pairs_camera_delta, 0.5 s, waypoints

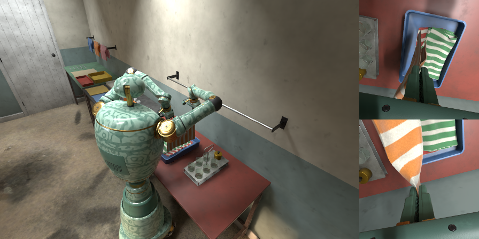R 117 -45 1437, 8 78 62, -60 -46 66, 3. L -80 27 1318, 8 77 63, -60 -47 65, 3. Base. Camera 1084, 2 -84 -55

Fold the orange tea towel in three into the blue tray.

R: position x=+2 y=+7 z=+6 rotation rx=-0.8 ry=-1.9 rz=-1.8 grip=-3 | L: position x=+8 y=+12 z=-1 rotation rx=-0.9 ry=-1.3 rz=-1.6 grip=-2 | base forward=+0 left=+0 turn_left=+0.0
